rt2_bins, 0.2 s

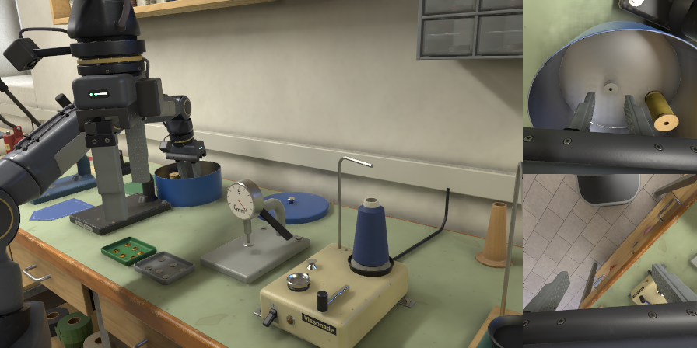R 370 -12 1161, 0 0 -100, 0 100 0, 110. L 341 805 915, 8 15 -99, -87 50 0, 38. Camera 492 -478 1307, 4 96 -29, 100 -6 -5

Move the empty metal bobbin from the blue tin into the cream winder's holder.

0 128 128 128 128 128 128 0 129 130 116 128 128 128 165
